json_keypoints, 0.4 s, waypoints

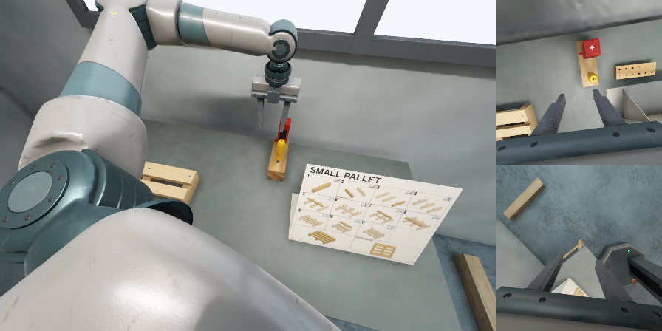R 417 -542 342, 0 0 -100, -91 40 0, 73. L 553 282 281, 1 0 -100, 41 -91 0, 62. Base. Head 37 54. Camera 113 44 731, 47 36 -81, 61 -80 0
{"right": {"points": [417.4, -542.9, 462.0, 459.6, -561.1, 341.9, 374.9, -523.6, 342.1]}, "left": {"points": [552.0, 281.7, 400.9, 569.7, 244.8, 280.9, 536.1, 319.4, 280.9]}, "base": [0.0, 0.0, 0.000], "head": [0.650, 0.939]}

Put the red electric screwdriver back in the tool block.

{"right": {"points": [417.6, -542.9, 462.0, 459.8, -561.3, 341.9, 375.1, -523.8, 342.1]}, "left": {"points": [507.9, 282.4, 407.5, 524.3, 245.3, 287.4, 490.7, 319.9, 287.6]}}
